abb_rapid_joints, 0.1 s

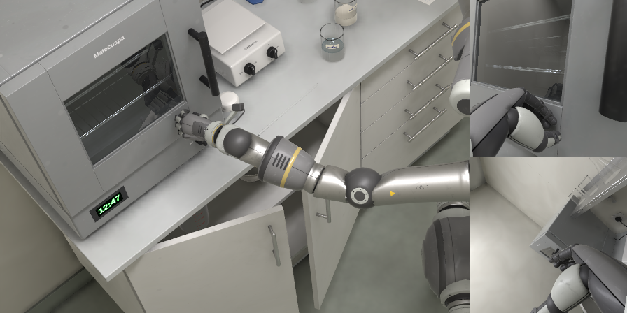R joints 73 82 20 121 -67 68 -67, 372 -265 1478, 27 96 2, 96 -27 -9, 81, tips 13 -10 103, 18 89 104, 3 90 105, -11 90 102, -24 88 86. L joints 87 -2 -33 39 60 -28 22, 880 -72 1100, 31 -79 -53, -92 -10 -38, 9, tips 13 -28 104, 17 -48 105, 3 -51 105, -10 -52 102, -23 -53 92. Torso joints 212. Camera 486 1172 2532, 15 -60 -78, -99 -7 -13
T_ROB_R: MoveAbsJ [72.9,81.6,19.8,121.1,-66.8,68.4,-67.2], vmax, fine, tool0;
T_ROB_R: g_MoveTo 80.6;
T_ROB_R: Set_thumb [12.5,-10.3,103.3];
T_ROB_R: Set_index [17.8,89.0,104.3];
T_ROB_R: Set_middle [3.3,89.6,105.3];
T_ROB_R: Set_ring [-10.6,89.9,102.2];
T_ROB_R: Set_little [-23.7,87.8,85.8];
T_ROB_L: MoveAbsJ [86.6,-2.1,-33.1,39.1,59.6,-28.2,22.4], vmax, fine, tool0;
T_ROB_L: g_MoveTo 9.4;
T_ROB_L: Set_thumb [12.7,-27.6,104.4];
T_ROB_L: Set_index [17.3,-48.2,104.9];
T_ROB_L: Set_middle [3.5,-51.0,105.5];
T_ROB_L: Set_ring [-10.5,-51.7,102.3];
T_ROB_L: Set_little [-23.2,-53.5,91.9];
Set_torso [211.6];

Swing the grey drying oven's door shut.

T_ROB_R: MoveAbsJ [72.9,81.5,19.8,121.0,-66.8,68.5,-67.2], vmax, fine, tool0;
T_ROB_L: MoveAbsJ [86.7,-2.1,-33.5,38.9,59.8,-28.1,22.5], vmax, fine, tool0;
T_ROB_L: g_MoveTo 10.8;
T_ROB_L: Set_thumb [12.7,-27.0,104.7];
T_ROB_L: Set_index [18.3,-52.1,105.9];
T_ROB_L: Set_ring [-10.5,-52.0,102.3];
T_ROB_L: Set_little [-23.3,-53.4,91.9];
